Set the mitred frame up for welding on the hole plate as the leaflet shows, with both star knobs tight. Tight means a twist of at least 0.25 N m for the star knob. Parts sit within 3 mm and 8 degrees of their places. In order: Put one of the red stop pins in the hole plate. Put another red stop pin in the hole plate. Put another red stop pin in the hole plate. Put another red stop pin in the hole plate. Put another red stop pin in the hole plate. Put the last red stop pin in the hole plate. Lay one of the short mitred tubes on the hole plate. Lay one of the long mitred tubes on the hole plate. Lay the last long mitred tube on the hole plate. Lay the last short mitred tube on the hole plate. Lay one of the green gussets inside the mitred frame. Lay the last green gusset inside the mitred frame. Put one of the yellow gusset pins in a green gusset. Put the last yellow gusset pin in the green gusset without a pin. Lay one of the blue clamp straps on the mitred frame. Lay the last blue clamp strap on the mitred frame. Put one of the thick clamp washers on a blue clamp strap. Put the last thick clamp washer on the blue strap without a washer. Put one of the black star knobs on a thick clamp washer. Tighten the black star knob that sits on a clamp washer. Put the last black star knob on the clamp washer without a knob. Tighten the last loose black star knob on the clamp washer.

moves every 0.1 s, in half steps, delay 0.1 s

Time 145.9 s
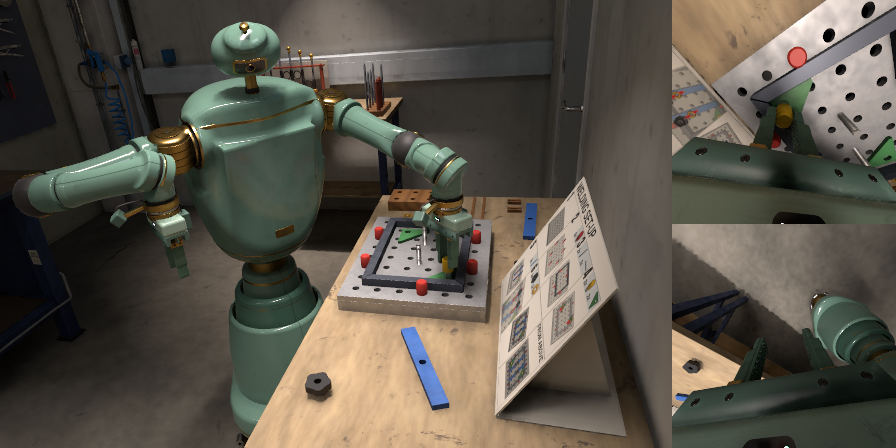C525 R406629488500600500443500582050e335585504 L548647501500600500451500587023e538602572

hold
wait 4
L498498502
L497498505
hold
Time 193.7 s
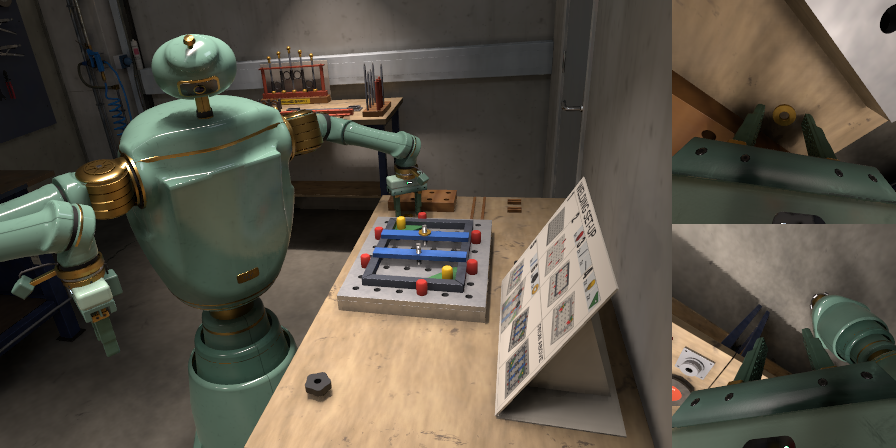C525 R392629429500600500440500580050e321585442 L539668614500600500403500476052e478601650

hold
L500500500500500500470
hold
hold
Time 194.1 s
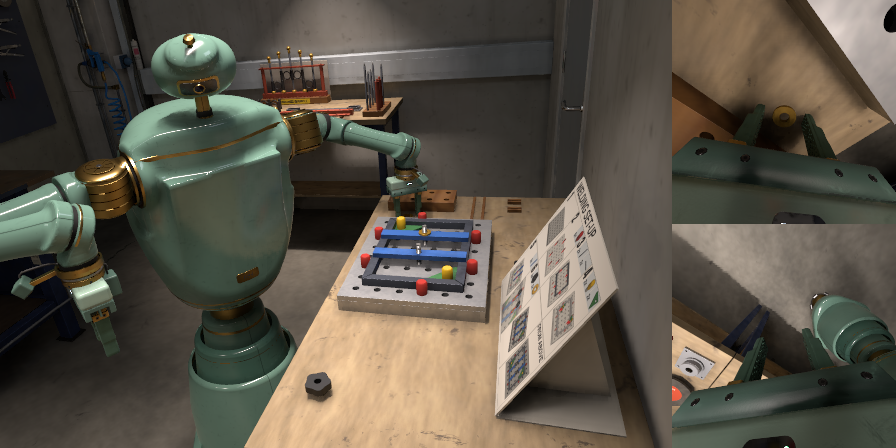C525 R391629429500600500440500580050e321585442 L539668613500600500403500476051e478601650

hold
hold
L500500502500500500491
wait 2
L499474494e509460507
L501446482
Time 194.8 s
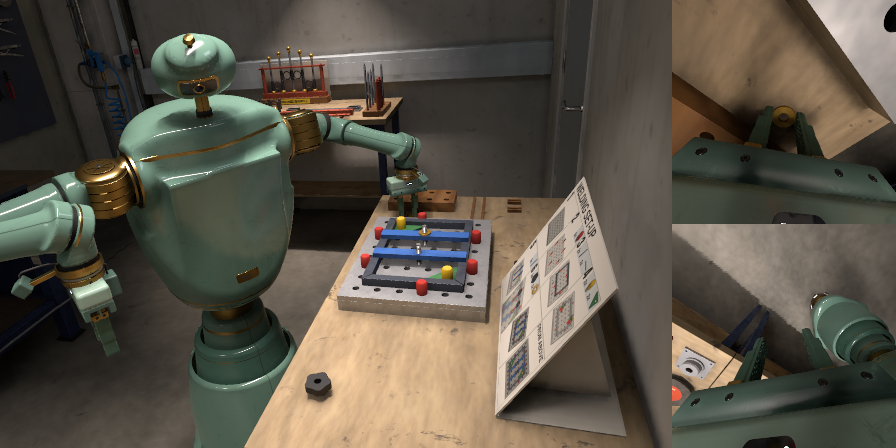C525 R392629429500600500440500580050e321585442 L539666613500600500403500476030e479598650

L503430447
L504424414
L506428392e583456484
L507436381e597468472
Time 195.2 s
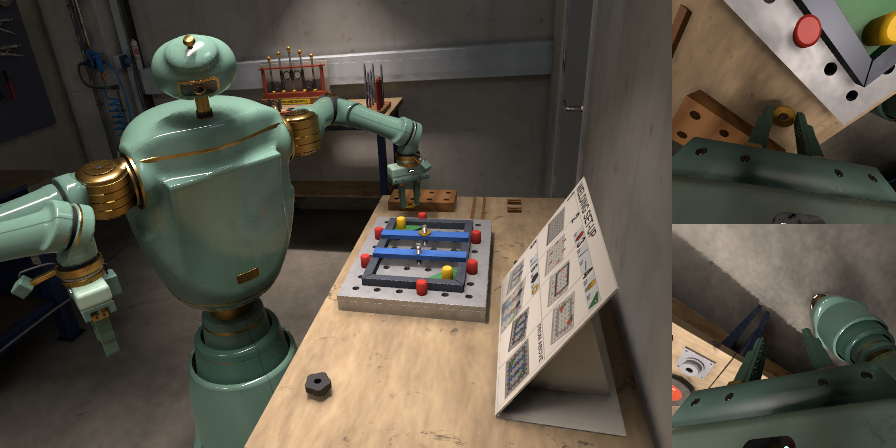C525 R391629429500600500440500580050e321585442 L540653600501600501403501476030e486588650

L504444380e605474458
L502450376e611480445
L499460370e616490428
L495472369e614500414
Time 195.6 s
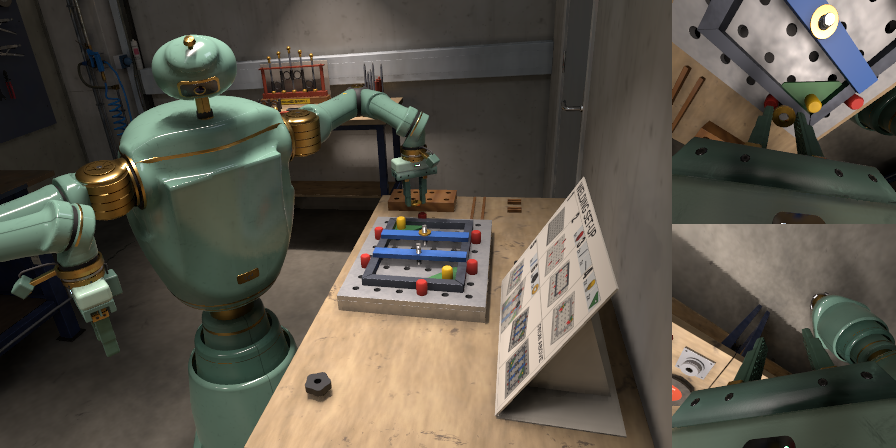C525 R391629429500600500440500580050e321585442 L541640570500600500403500476030e515582637

L488484368
L484492367
L482498367
L485502371
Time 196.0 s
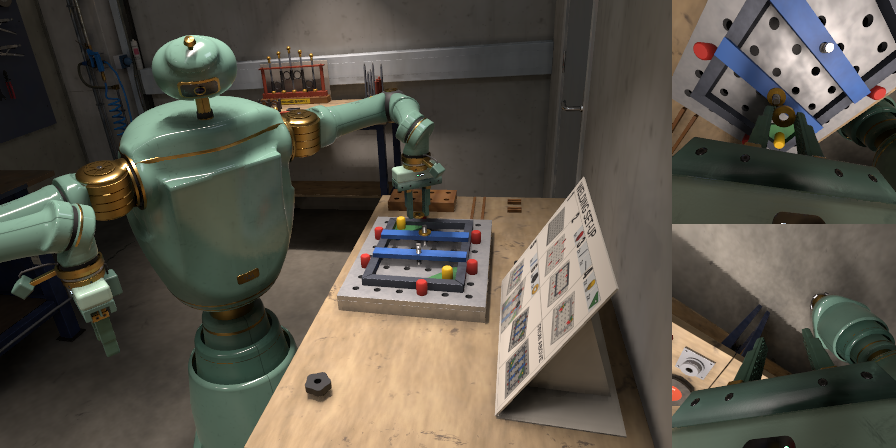C525 R392629429500600500440500580050e321585442 L538638545500600500403500476030e532584620

L486512393
L490520425500498498500e530508422
L496522462
L500520490498500498500
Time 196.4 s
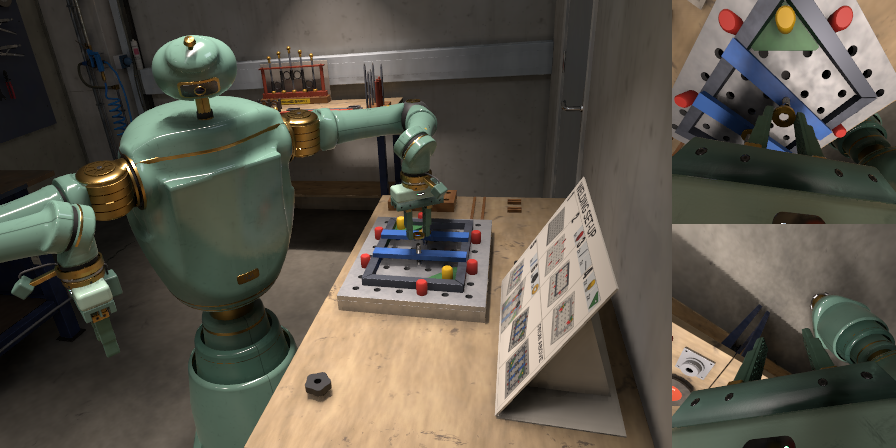C525 R392629428500600500440500580050e321585442 L536642524500600501403500475030e544588595

L500512502
hold
hold
L500500500
hold
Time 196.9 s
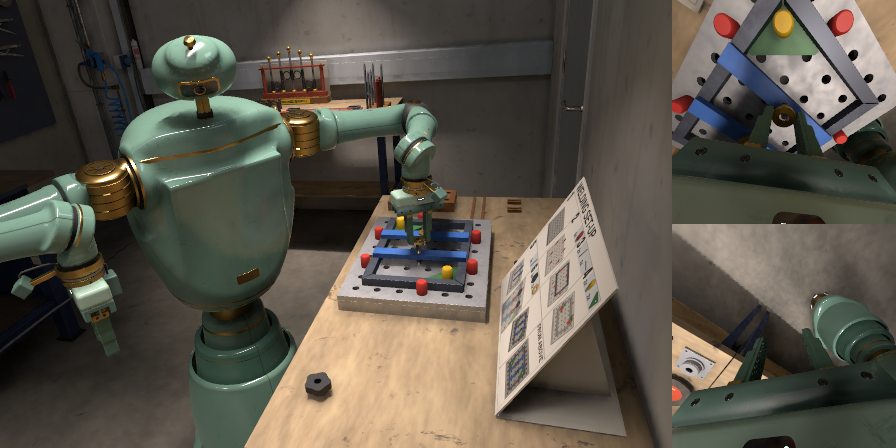C525 R391629428500600500440500580050e321585442 L536643524500600500403500476030e544588596

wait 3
L498504500
L498508500
L498512500
L500510500
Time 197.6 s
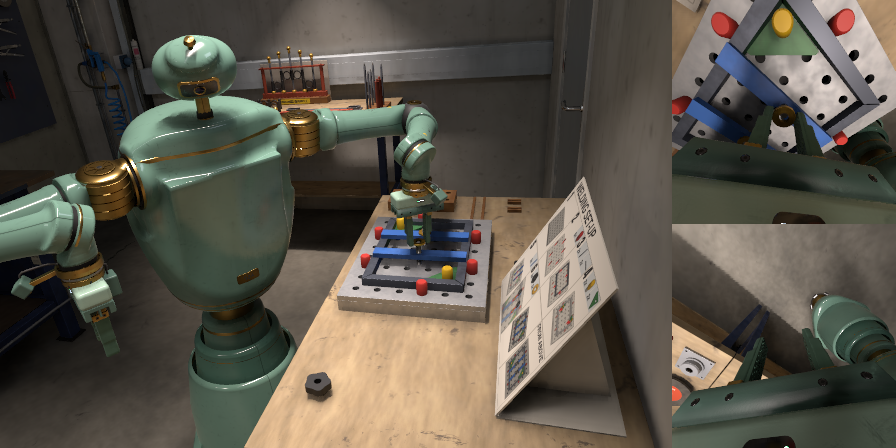C525 R391629428500600500440500580050e321585442 L536645524500600500403500475030e544589595

L500510500
L500510500
L498510500
L498510502
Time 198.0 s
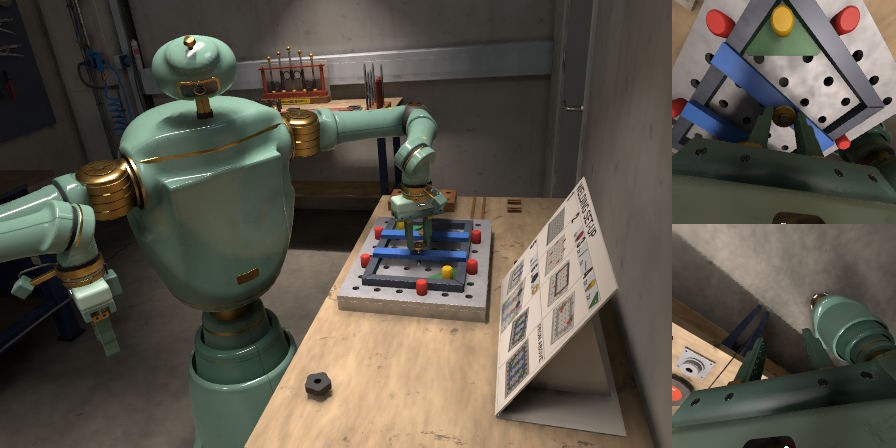C525 R391629428500600500440500580050e321585442 L536647524500600500403500475030e544589595

L500510502
L500510500
L500512500
hold
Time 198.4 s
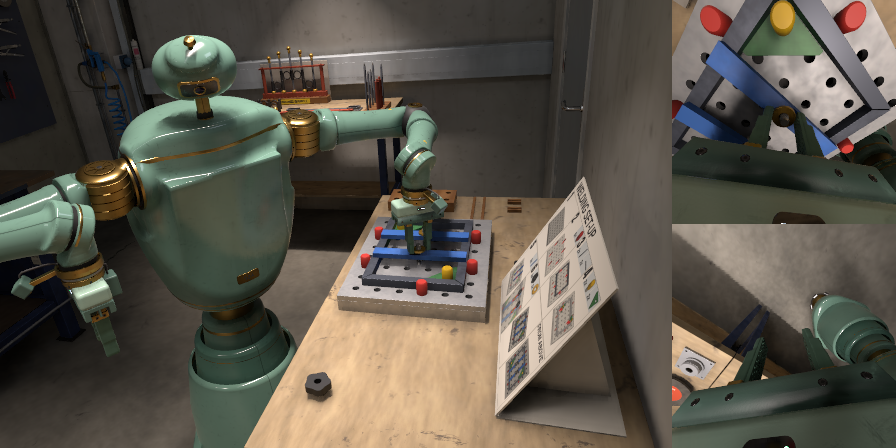C525 R392629429500600500440500580050e321585442 L536650524500600500403500476030e544590595

L500502500
hold
hold
L500500500
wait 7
L500500500500500500514
L500500500500500500512
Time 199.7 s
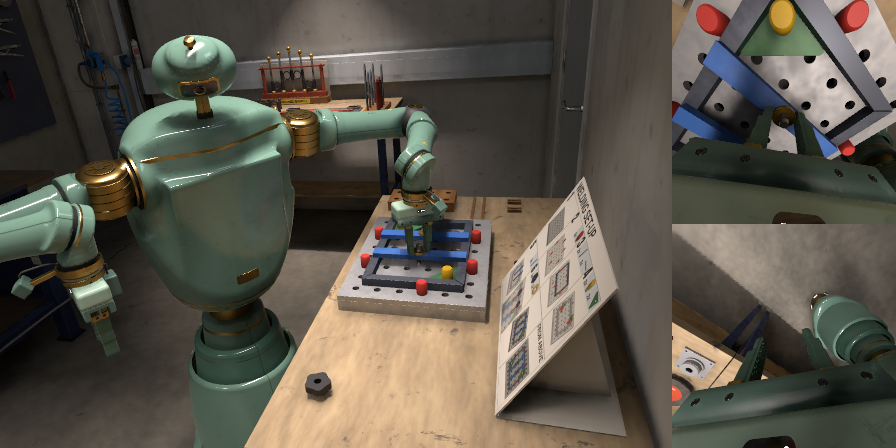C525 R391629429500600500440500580050e321585442 L536650524500600500403500476030e544590595

hold
hold
L500494502
L504472501
L518452499496502499500
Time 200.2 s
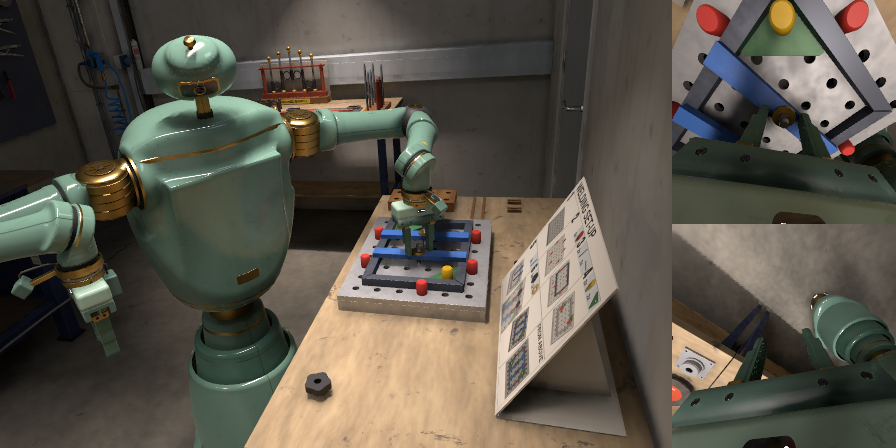C525 R391629428500600500440500580050e321585442 L536650524500600500403500476042e544590595

L558450496488508498500
L601460495481514497526
L623482494477518496500
L631504493475518496500
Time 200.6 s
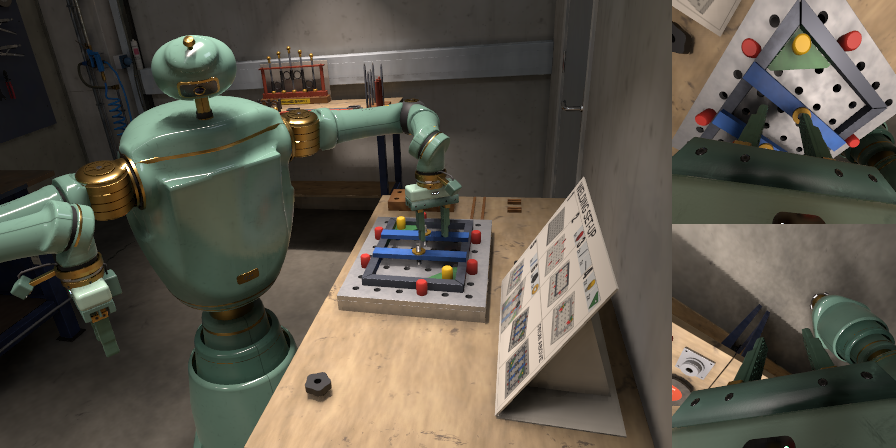C525 R391629429500600500440500580050e321585442 L551640523501599490401499483069e543588601

L634518492473518496500
L633524492473518496500
L631532493473518496500
L620536492475516496500
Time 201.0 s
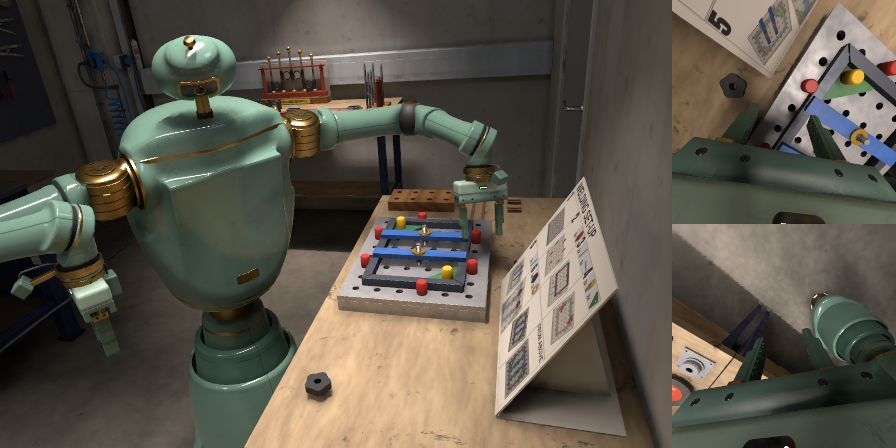C525 R391629428500600500440500580050e321585442 L576643521500596474400499495068e543590600

L592542495481512497500
L561544498488508498500
L530536499
L510524500
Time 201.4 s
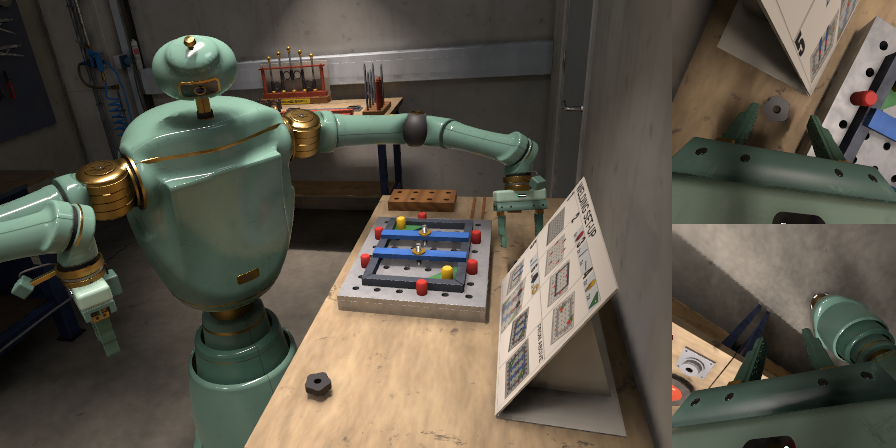C525 R392629428500600500440500580050e321585442 L597653520497592460400499506068e545596590

L500512500
hold
L500500500
hold
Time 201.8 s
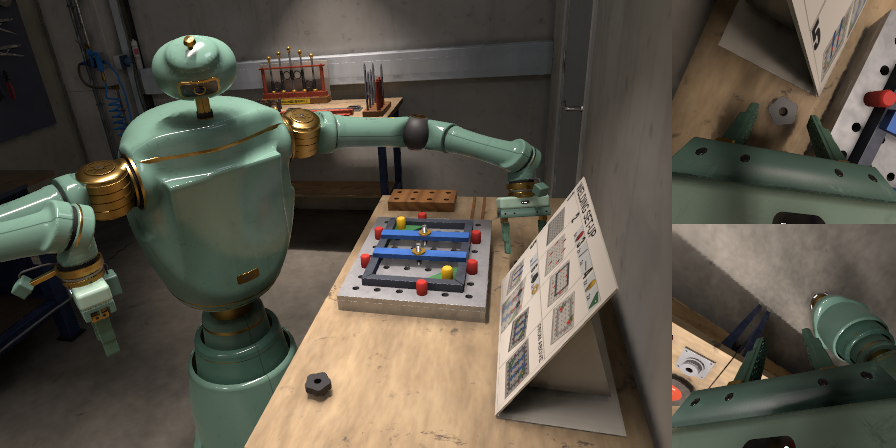C525 R391629428500600500440500580050e321585442 L597655520497591460400500505068e545596590

hold
hold
L497504494
L496512490498502500500
L497534492
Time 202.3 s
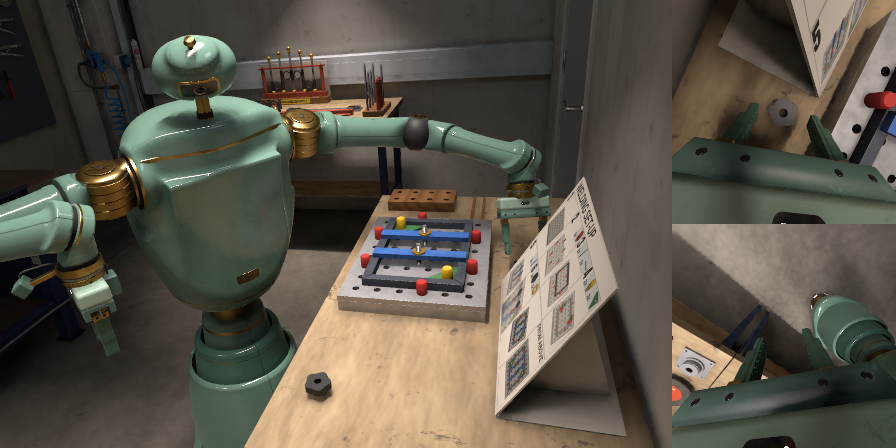C525 R391629429500600500440500580050e321585442 L597655520498591460400500505068e545597590

L499552496e500512488
L500546500
L500524500
L498510502
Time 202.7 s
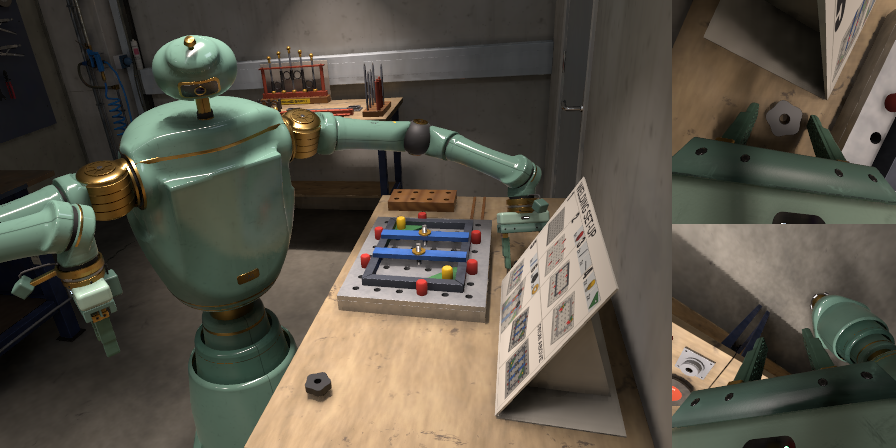C525 R392629428500600500440500580050e321585442 L597665519497591459400499506068e545599587

hold
hold
L500498500500500500470
hold
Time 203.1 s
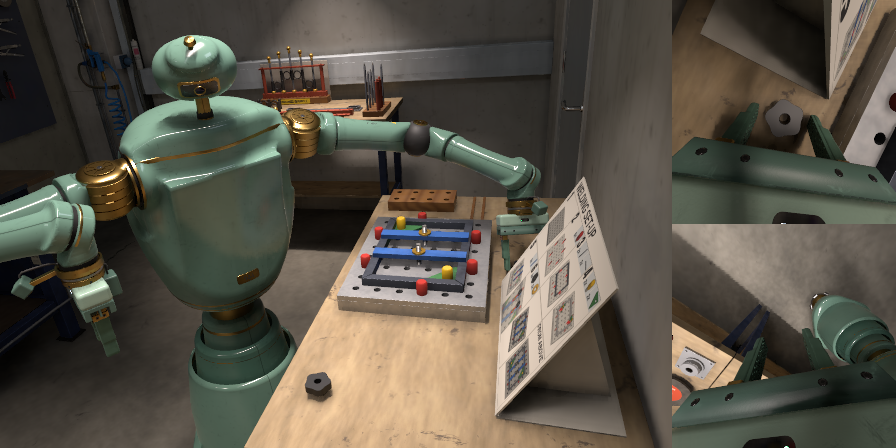C525 R392629428500600500440500580050e321585442 L597665519497591459400500506060e545600587

hold
hold
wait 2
L492472503
L481446509500498498500
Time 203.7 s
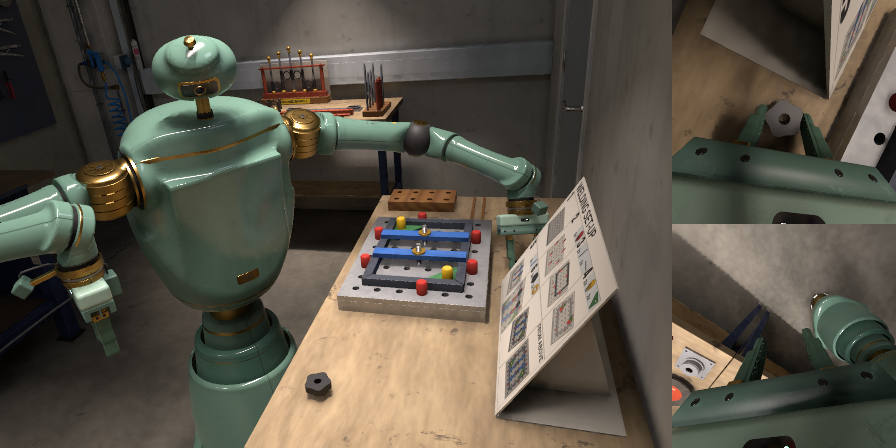C525 R392629428500600500440500580050e321585442 L597665519497591459400499506047e545600587

L454428526500494500500
L422424543500490502500
L401430553500486502500
L390442557500486502500
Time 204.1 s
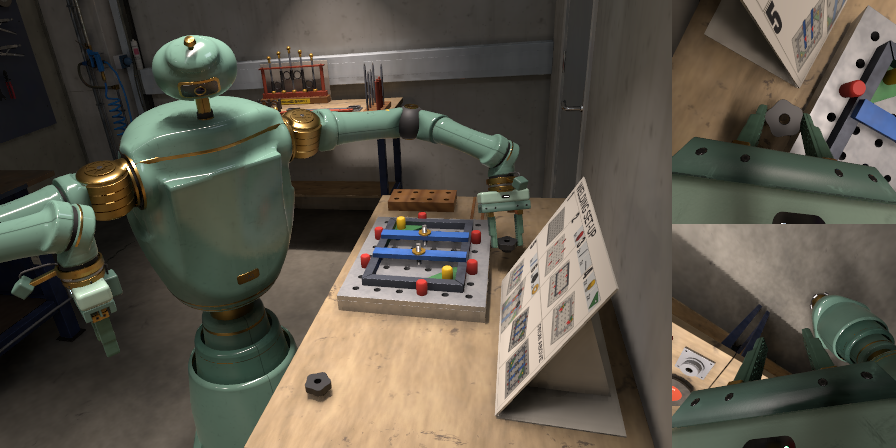C525 R392629429500600500440500580050e321585442 L582648526502591459400501498047e540589607

L384450560500486502500
L385454562501486504500
L383460562501486504500
L384468560498486502500e421460576
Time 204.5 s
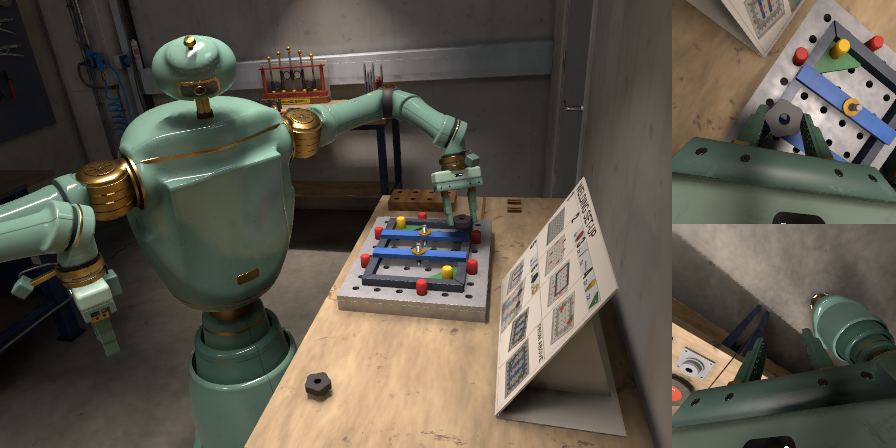C525 R392629428500600500440500580050e321585442 L561639538506591460401501488047e530581623

L407490548498488502500
L431510536501490504500
L463520520
L487520508
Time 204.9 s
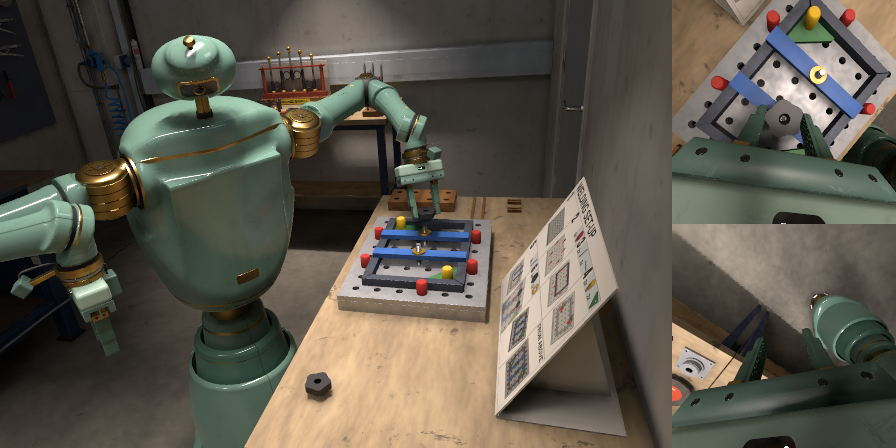C525 R391629429500600500440500580050e321585442 L543639547509591460402500480047e515574636

L498512500
hold
hold
hold
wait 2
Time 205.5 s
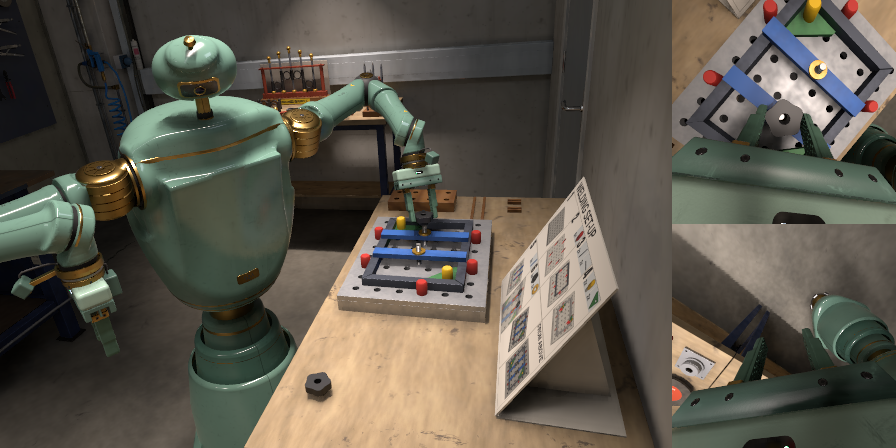C525 R392629428500600500440500580050e321585442 L543640547508591460402500480047e516574636

hold
L499500504
L501500508
L502502510
L501506506
L500508502
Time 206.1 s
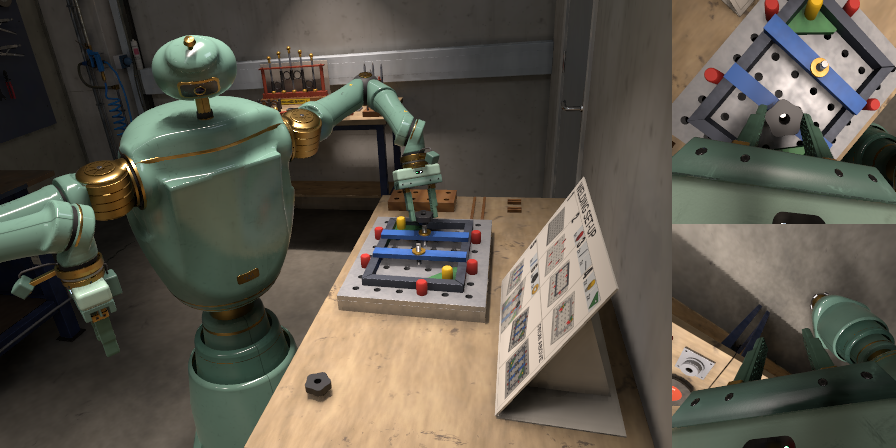C525 R391629429500600500440500580050e321585442 L543641548508591460402500480047e515573636

L500510500
L498510500
L498514500
L500500500
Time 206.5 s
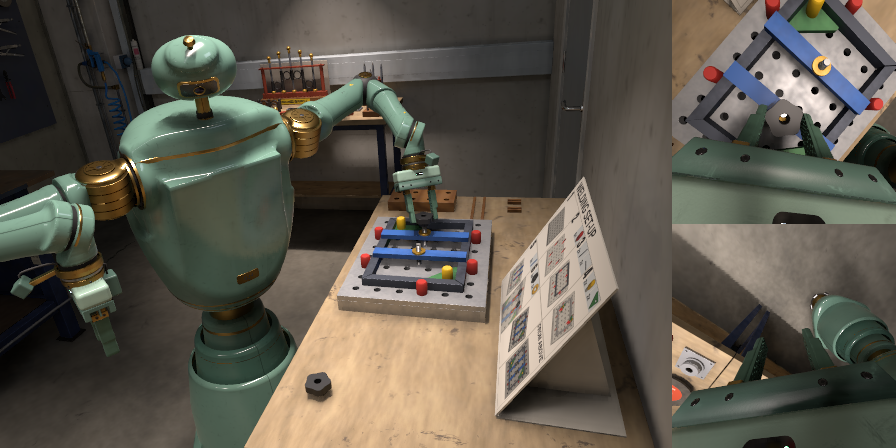C525 R391629429500600500440500580050e321585442 L543642548509591460402500480047e515573636

hold
hold
hold
hold
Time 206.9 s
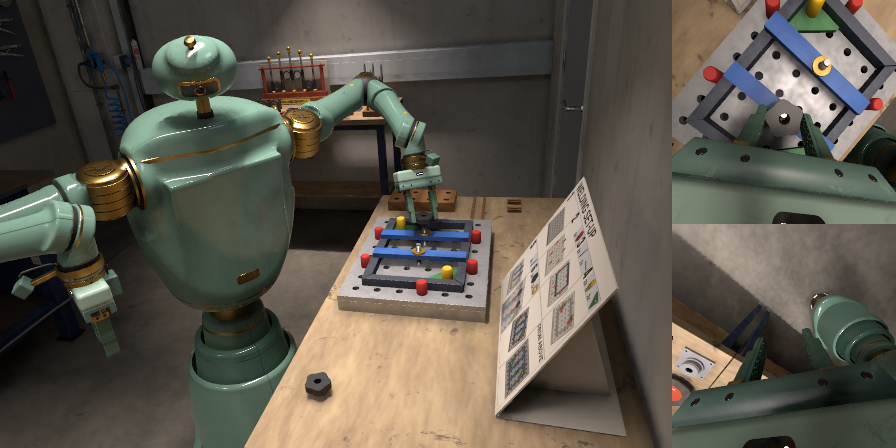C525 R392629428500600500440500580050e321585442 L543642548508591460402500480047e515573636

hold
hold
L498502500
hold
L498504500500500500500
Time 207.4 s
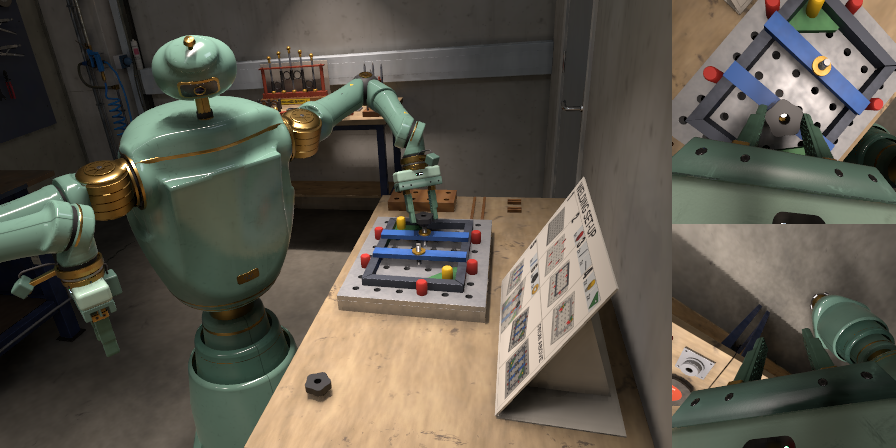C525 R391629429500600500440500580050e321585442 L543642548508591460402500480047e515573636

hold
hold
L500506500
L498504500
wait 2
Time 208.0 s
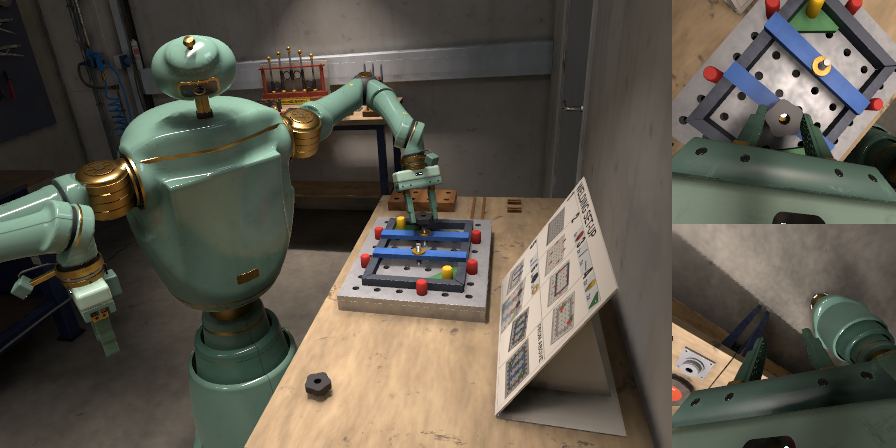C525 R391629429500600500440500580050e321585442 L543642548509591460402500480047e515573636

L498506502
L500504502
L502504502
L502506500
hold
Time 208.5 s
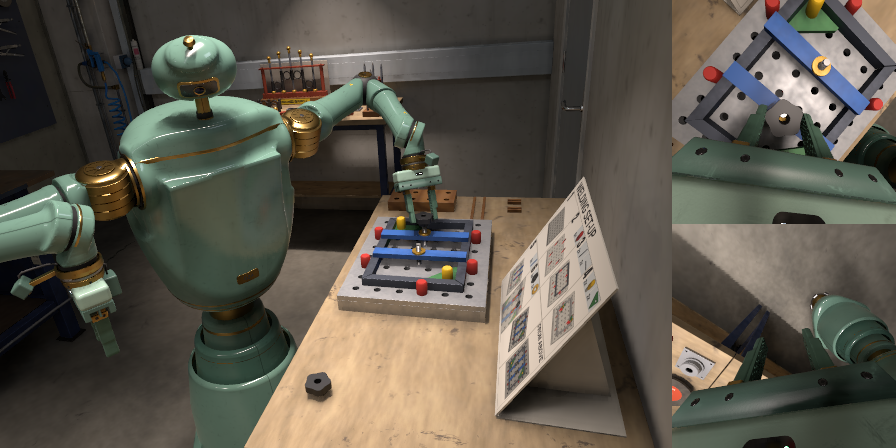C525 R391629428500600500440500580050e321585442 L543642548508591460402500480047e515573636

L502504498
hold
L501504496
L499504496
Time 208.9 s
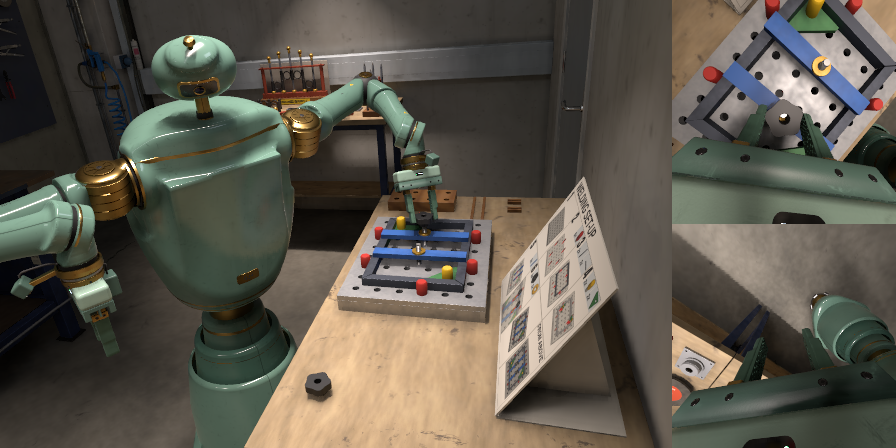C525 R391629429500600500440500580050e321585442 L543642548508591460402500480047e515573636

L498506498
L496504501
L496504503
L494504503
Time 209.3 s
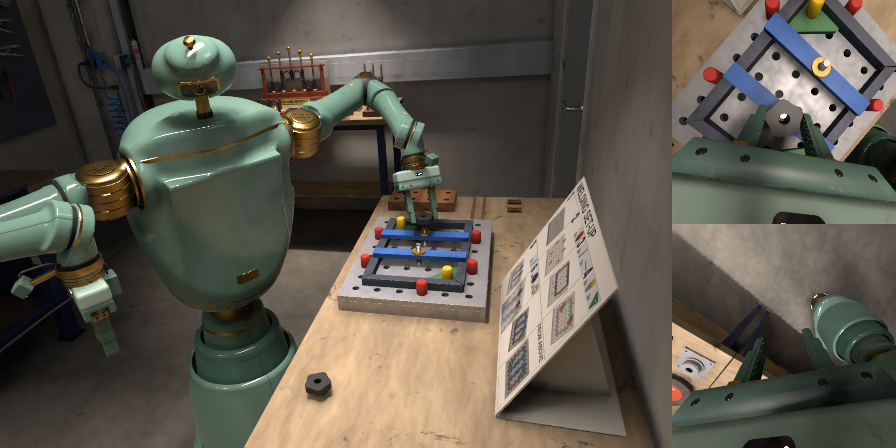C525 R391629429500600500440500580050e321585442 L543642548509591460402501480047e515573636

L495506505
L497506507
L499504508
L501504508
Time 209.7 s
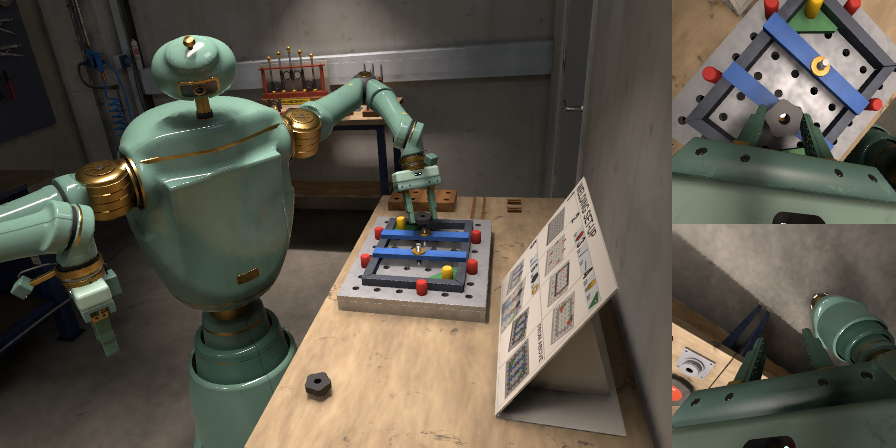C525 R391629428500600500440500580050e321585442 L542642548509591459402500480047e514573637

L505506505
L507506503
L508504501
L510504500
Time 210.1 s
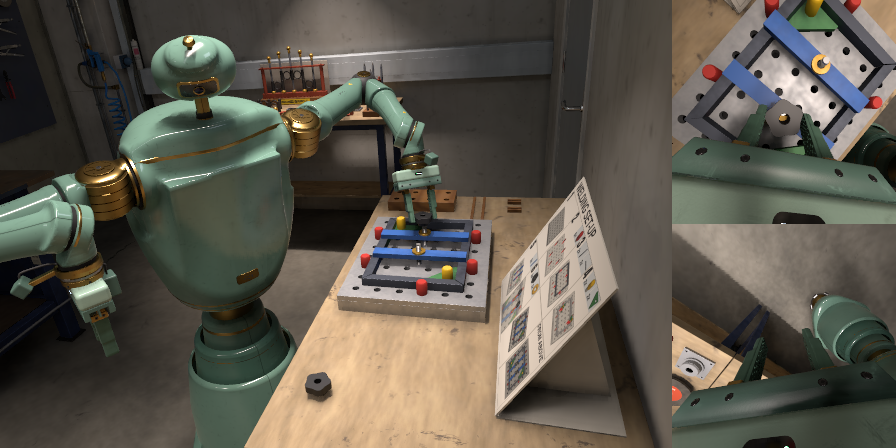C525 R391629428500600500440500580050e321585442 L543642549508591459402500480047e514573637

L508506499
L504506497
L501504496
L499504494
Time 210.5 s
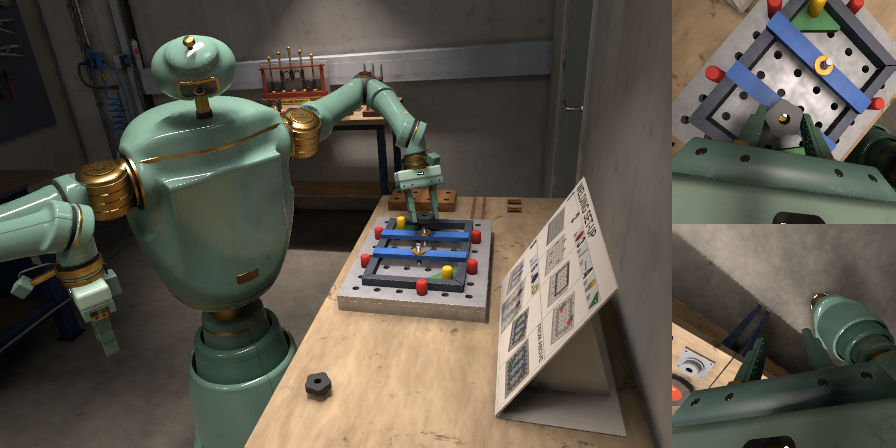C525 R391629429500600500440500580050e321585442 L544642549508591460402500480047e515573636

L499504492
L497506492
L497504494
L495504497
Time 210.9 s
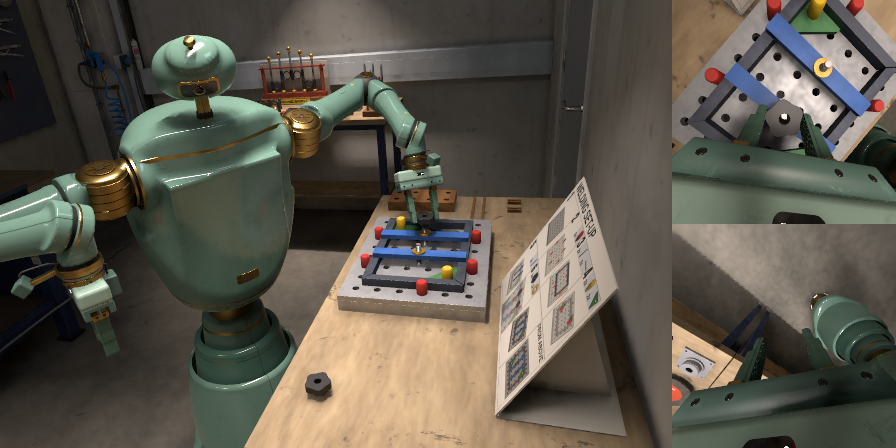C525 R391629429500600500440500580050e321585442 L544642548509591460402500480047e516573635

L496504499
L500502500
hold
L500504500
